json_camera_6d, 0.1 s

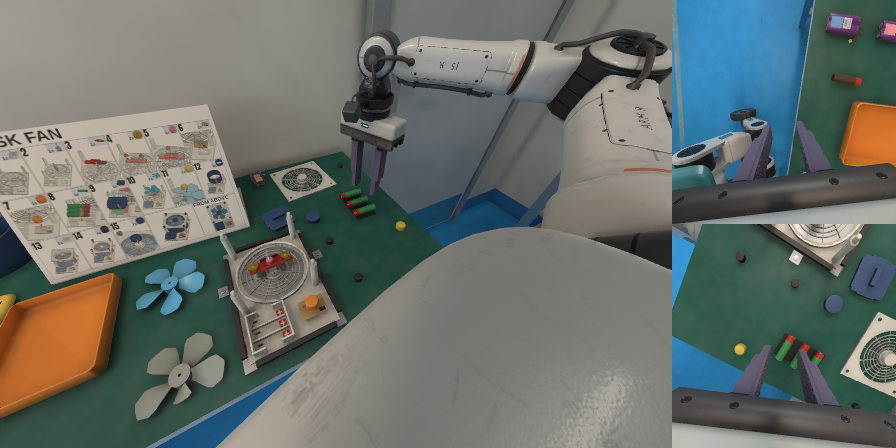R 72 -97 554, 0 70 71, -74 -48 47, 44. L -408 299 141, 0 70 71, -67 -53 52, 40. Base. Head -42 46. Camera 444, 0 -69 -72
{"right": {"position": [0.072, -0.097, 0.554], "rotation": [-0.671, 0.530, -0.519, -0.741, -0.478, 0.471], "gripper": 0.044}, "left": {"position": [-0.408, 0.299, 0.141], "rotation": [-0.739, 0.481, -0.471, -0.673, -0.528, 0.517], "gripper": 0.040}, "base": [0.000, 0.000, 0.000], "head": [-0.733, 0.803]}

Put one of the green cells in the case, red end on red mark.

{"right": {"position": [0.078, -0.087, 0.586], "rotation": [-0.849, 0.376, -0.370, -0.528, -0.606, 0.595], "gripper": 0.044}, "left": {"position": [-0.408, 0.298, 0.141], "rotation": [-0.739, 0.481, -0.471, -0.673, -0.528, 0.517], "gripper": 0.040}, "base": [0.000, 0.000, 0.000], "head": [-0.732, 0.803]}
